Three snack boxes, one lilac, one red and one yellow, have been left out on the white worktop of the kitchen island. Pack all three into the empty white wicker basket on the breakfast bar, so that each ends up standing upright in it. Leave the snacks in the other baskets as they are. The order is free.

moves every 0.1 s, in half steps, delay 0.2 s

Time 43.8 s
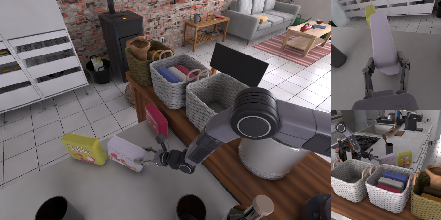C544 R475644342415539536539500592048

R460498546
R461500532499498502500
R462498522499496502500
R462498515
R464500514502498501500
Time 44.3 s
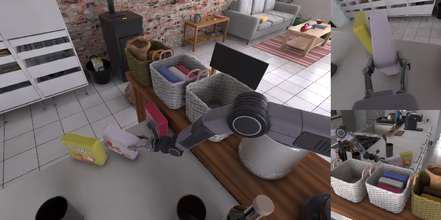C544 R465644354415539534537500593048

R469500511502496501500
R472498510
R475498507499498502500
R480500504
R482500503499498502500
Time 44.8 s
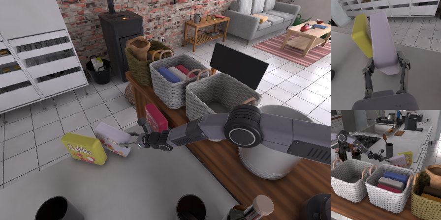C544 R456644357414539532535500594048

R482500503
R484498503502498501500
R487500502
R487500500
R490500499499498502500
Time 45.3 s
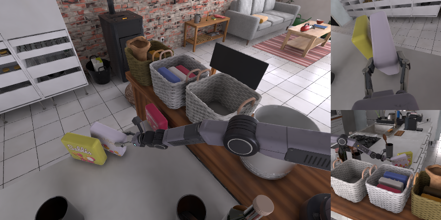C544 R452644358413539531534500594048

R490498497
R492500493500498500500
R489498482500496500500
R488500473500492500500
R487500467502488501500
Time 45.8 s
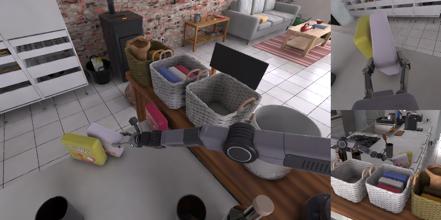C544 R449644355413539529532500595048

R491500463499486502500
R492500464499482502500
R494500465500480500500
R496498465500482500500
R496498465500482500500
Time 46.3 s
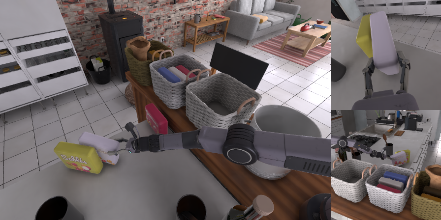C544 R447644346409539516517500599048

R498498468499484502500
R500500475499486502500
R508498496
R519500514
R528498519
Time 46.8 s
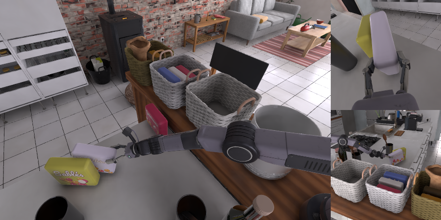C544 R447644339408539504504500600048

R533500515
R537498509
R541500504
R549500499
R556500495
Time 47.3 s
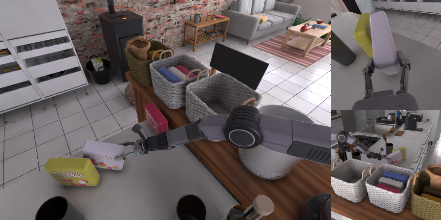C544 R456644342408539504504500600048

R563498493
R567500487
R561500473500502500500
R552500460500506500500
R537500455500506500500
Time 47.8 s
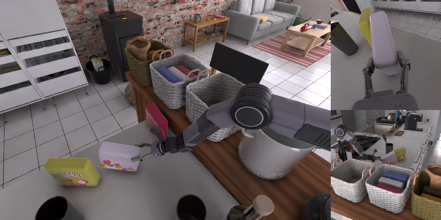C544 R473644339408539505505500600048

R523500459500504500500
R512500476
hold
hold
hold
